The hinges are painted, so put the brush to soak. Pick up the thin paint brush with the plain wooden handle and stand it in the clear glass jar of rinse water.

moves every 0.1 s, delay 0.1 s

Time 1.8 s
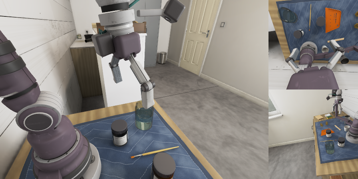C530 R499527299513599509554501416092e446491294

hold
R502501501500498500500
R504503502499494499500
R508506505498486497500
R513510509496476495495
R518516513494464493500
R523522516492452491489
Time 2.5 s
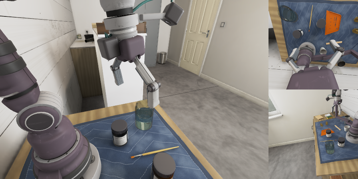C530 R501528300515599509564498423089e447491294

R525526517490444489500
R525529518488439487484
R525531518487438486500
R524534517486438486485
R523536516485438486500
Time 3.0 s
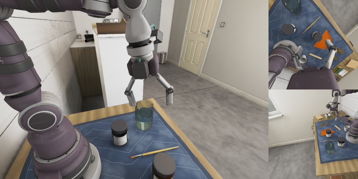C530 R510538306522597508597479486068e452491296

R522538516483439486486
R522540515482439486500
R522542515480440486484
R522546514479441486500
R522550513478442485489
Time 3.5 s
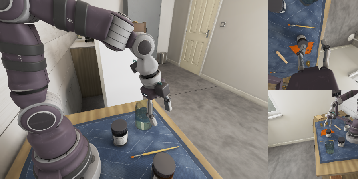C530 R520555313534594509562470573043e463492302

R521553512478446486500
R520555510479450487500
R517552508482459489500
R515548506485467491500
R511538504489477493500
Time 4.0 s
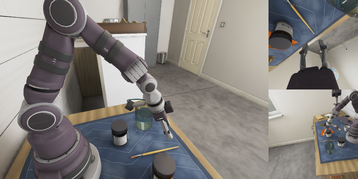C530 R528574317542590510502488599035e474497310

R507528502492485495500
R504517501496491497500
R502509500498496499500
R501504500
hold
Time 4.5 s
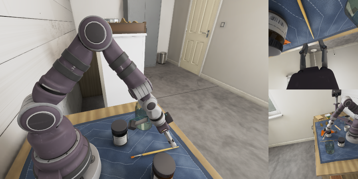C530 R531585318546588510479500598035e482504314

hold
R500501500
R502504500
R505509501
R508516502500499500500
R511522503
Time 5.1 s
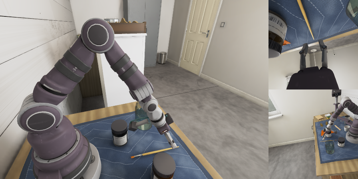C530 R532587318546588510479500598035e484506315

R512523503
R511522503500499500494
R509518502
R508515502500500500489
R505510501
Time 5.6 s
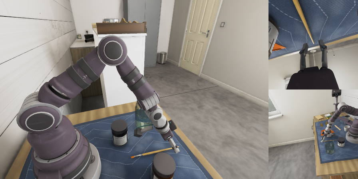C530 R536595319546588511477500597032e490514316

R503506501
hold
R501501500
R501501500
R501501500500500500476
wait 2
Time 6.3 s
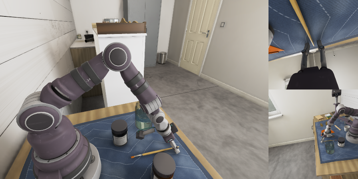C530 R537597320545588511478500597024e490515316

hold
hold
hold
hold
hold
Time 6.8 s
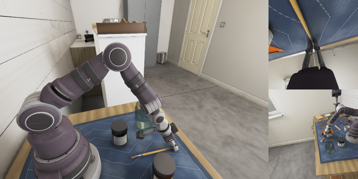C530 R537597320546588511478500598004e490515316

hold
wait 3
R500496500
R499489501
R499476502500500499500
R499463503500499498500
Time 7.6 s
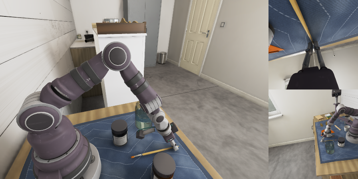C530 R537596320545588510478500598004e490514316

R498447506499499494500
R497435509498499488500
R495427513498499482500
R494426516498500476500
R493427519499501471500
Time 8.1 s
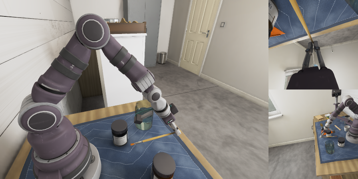C530 R536573323557582509477505597004e474498314

R493430522500501467500
R492434524501502465500
R491437526503503463500
R490440528505504462500
R489443531508505461500
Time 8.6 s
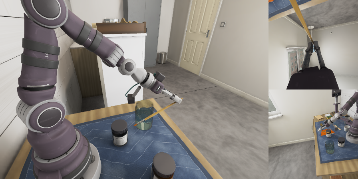C530 R534549331584554507483513598004e462493311

R488449534511504463500
R487456536512503465500
R486468536512501471500
R486479533511499477500e492520537
R488490528508497485500e491517529
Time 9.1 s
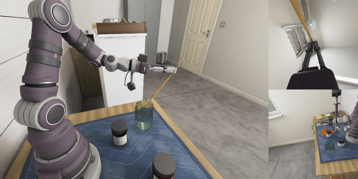C530 R529529344600505505494505600004e459498324

R491497520505497491500e492513520
R495501512e495508511
hold
hold
hold
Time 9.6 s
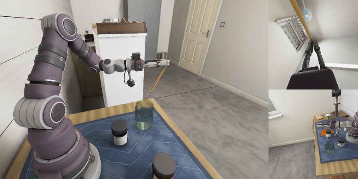C530 R526528351600494508492500600004e457501329

hold
R498505500
R496512500
R491525500e491516518
R488537499e485526526
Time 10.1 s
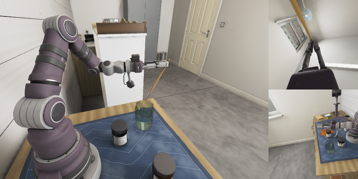C530 R525530351600494508492500600004e457502330

R486545499e484535530
R486549498
R488548498
R490547498e491542521
R493541499e489539516
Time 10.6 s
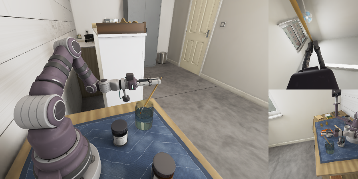C530 R520548350599494508492500600004e452515341

R495535499
R497528500
R498522499
R499516500
R499510500
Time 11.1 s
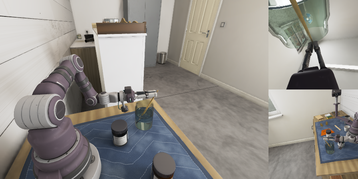C530 R518561350600494508492500600004e449530346

hold
hold
R500501500500499500500
hold
hold
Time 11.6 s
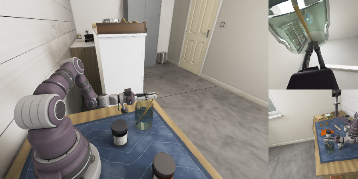C530 R518562350599494509491500600004e449531346

hold
R500501500500500500520
hold
hold
R499500500
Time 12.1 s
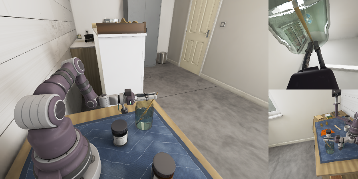C530 R518562350599494509491500600011e449531346

hold
hold
hold
hold
R500497500500500501514
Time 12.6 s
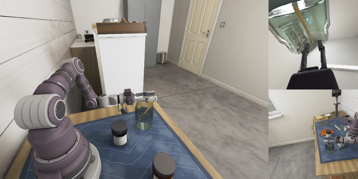C530 R518562350599494509491500600026e449531346

R500492500500500503500
R499484500499500508523
R498477500499501514500
R497471500498500519526
R497470499498500522500e512430458
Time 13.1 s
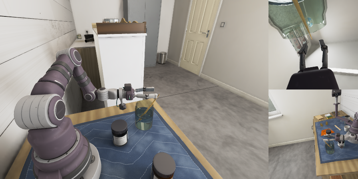C530 R518557350600504508492500600043e449523344

R496469499498500522519e514436450
R496470499498500521500
R496472500499499517512
R496478500499499512500
R497485500
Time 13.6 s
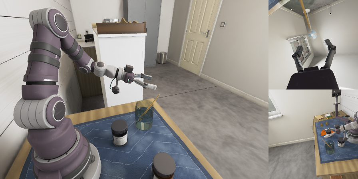C530 R516546350594532508492500600072e453499326

hold
R499496500500500501500
hold
hold
hold
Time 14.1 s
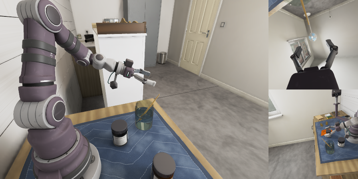C530 R516543350593536508491500600075e454496321

hold
hold
hold
hold
hold
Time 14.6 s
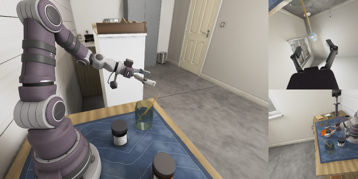C530 R516543350593536508491500600075e454496321

hold
hold
hold
hold
hold
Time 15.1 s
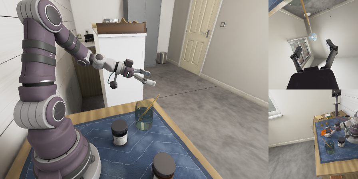C530 R516543350593536508491500600075e454496321

hold
hold
hold
hold
hold
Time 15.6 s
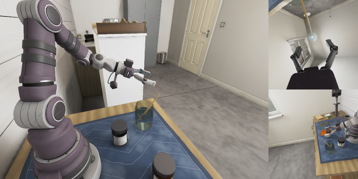C530 R516543350593536508491500600075e454496321

done
